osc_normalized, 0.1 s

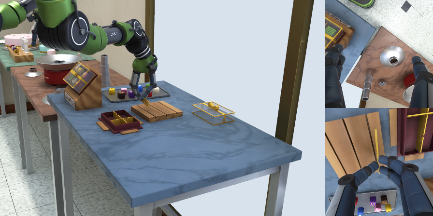R 515 -22 72, -9 2 -100, -98 19 9, 0, tips 0 -8 145, 12 7 146, -12 6 146. L 339 411 203, 0 0 -100, -34 94 0, 126, tips 0 75 145, 12 -74 147, -12 -74 147. Base. Camera -229 -1088 490, 58 74 -34, 79 -61 2

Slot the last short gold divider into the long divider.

[-0.060, -0.014, 0.001, 0.001, 0.000, -0.254, 1.00, 0.000, 0.000, 0.000, 0.000, 0.000, 0.000, 0.000, 0.000, 0.000, 0.000, 0.000, 0.000, 0.000, 0.000, 0.000, -1.00, 0.000, 0.000, 0.000, 0.000, 0.000, 0.000, 0.000, 0.000, 0.000, 0.000, 0.000, 0.000]
